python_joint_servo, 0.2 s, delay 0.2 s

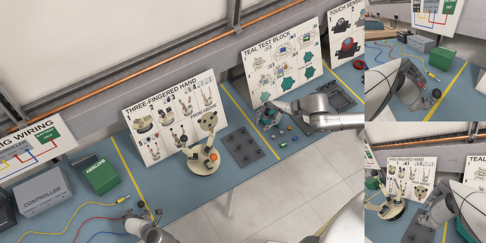R joints 17 58 -42 125 32 -41 80, 556 -181 196, 1 64 -77, 100 -1 0, 10, tips 15 32 134, 16 69 136, 7 47 80, -11 43 71. L joints 3 50 -36 98 -11 -42 130, 606 396 59, 51 -40 -76, -62 -79 0, 27, tips 14 -21 134, 16 -81 136, 7 -47 80, -11 -44 71. Torso joints 874. Camera 131 446 1407, 44 -27 -85, -59 -81 -5
right.servo_j([0.290, 1.013, -0.736, 2.180, 0.564, -0.708, 1.390])
right.gripper.move(0.010)
right.move_thumb(0.015, 0.032, 0.134)
right.move_index(0.016, 0.069, 0.136)
right.move_middle(0.007, 0.047, 0.080)
right.move_ring(-0.011, 0.043, 0.071)
left.servo_j([0.061, 0.866, -0.637, 1.707, -0.186, -0.735, 2.261])
left.gripper.move(0.027)
left.move_thumb(0.014, -0.021, 0.134)
left.move_index(0.016, -0.081, 0.136)
left.move_middle(0.007, -0.047, 0.080)
left.move_ring(-0.011, -0.044, 0.071)
torso.move(0.874)

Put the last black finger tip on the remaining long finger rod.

right.servo_j([0.290, 1.014, -0.736, 2.179, 0.565, -0.707, 1.389])
left.servo_j([0.076, 0.842, -0.642, 1.681, -0.198, -0.740, 2.257])
left.move_index(0.016, -0.080, 0.136)
left.move_ring(-0.011, -0.043, 0.071)
